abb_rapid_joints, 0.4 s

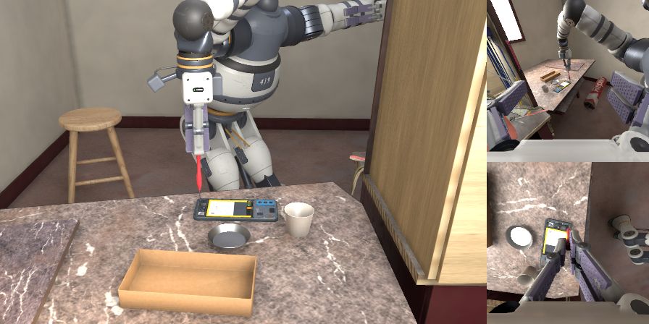R joints 158 -6 -66 103 51 -67 -138, 345 -464 131, 0 0 -100, -84 55 0, 5. L joints 141 73 78 120 0 -48 94, 348 88 327, -5 -100 -7, -99 6 -16, 120. Torso joints 344. Camera 971 -960 461, -65 64 -42, 70 71 1
T_ROB_R: MoveAbsJ [157.7,-5.8,-66.3,103.3,51.5,-67.3,-137.6], vmax, fine, tool0;
T_ROB_R: g_MoveTo 5.4;
T_ROB_L: MoveAbsJ [141.2,73.4,78.4,119.8,0.1,-47.7,93.7], vmax, fine, tool0;
T_ROB_L: g_MoveTo 120.0;
Set_torso [343.8];

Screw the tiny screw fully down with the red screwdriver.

T_ROB_R: MoveAbsJ [150.1,-7.9,-74.1,103.5,59.4,-74.2,-94.0], vmax, fine, tool0;
T_ROB_R: g_MoveTo 7.0;
T_ROB_L: MoveAbsJ [141.1,73.3,78.4,119.7,0.1,-47.7,93.7], vmax, fine, tool0;
